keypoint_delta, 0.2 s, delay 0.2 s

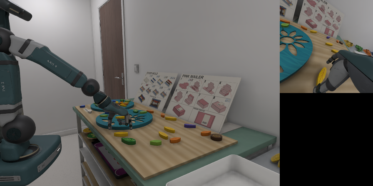R -100 307 819, -1 98 20, 100 1 -2, 56, tips 15 -2 124, 15 95 126, 6 43 74. Base. Camera 362, 0 17 98, 100 3 0

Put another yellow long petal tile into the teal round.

R501503497504499500495499500t500500500i500500500m500500500 B500500500
